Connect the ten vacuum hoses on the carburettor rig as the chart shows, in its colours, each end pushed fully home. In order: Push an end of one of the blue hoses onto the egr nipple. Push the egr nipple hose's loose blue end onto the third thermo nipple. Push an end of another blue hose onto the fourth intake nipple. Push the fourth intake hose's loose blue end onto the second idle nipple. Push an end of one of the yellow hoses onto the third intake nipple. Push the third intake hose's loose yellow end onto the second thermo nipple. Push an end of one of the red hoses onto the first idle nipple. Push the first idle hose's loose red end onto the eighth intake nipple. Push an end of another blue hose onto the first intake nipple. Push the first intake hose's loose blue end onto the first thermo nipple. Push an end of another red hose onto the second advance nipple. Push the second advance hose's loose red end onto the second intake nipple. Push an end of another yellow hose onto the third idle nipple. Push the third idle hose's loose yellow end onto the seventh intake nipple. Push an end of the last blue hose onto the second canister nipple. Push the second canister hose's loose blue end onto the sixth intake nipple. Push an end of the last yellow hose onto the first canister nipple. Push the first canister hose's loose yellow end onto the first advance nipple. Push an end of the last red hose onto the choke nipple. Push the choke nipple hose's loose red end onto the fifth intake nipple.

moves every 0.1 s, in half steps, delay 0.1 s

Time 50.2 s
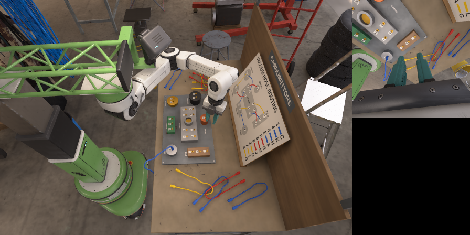C557 R524712376492598485587500451026e477674447

hold
hold
hold
hold
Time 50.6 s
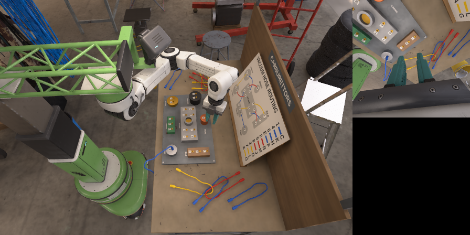C557 R524712376492598485587500451026e477674447

hold
hold
hold
hold
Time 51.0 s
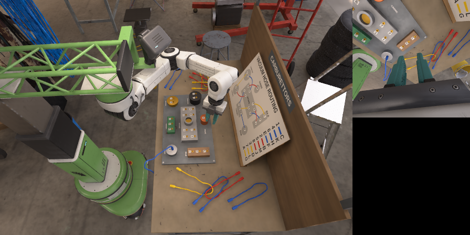C557 R524712376492598485587500451026e477674447

hold
hold
hold
hold
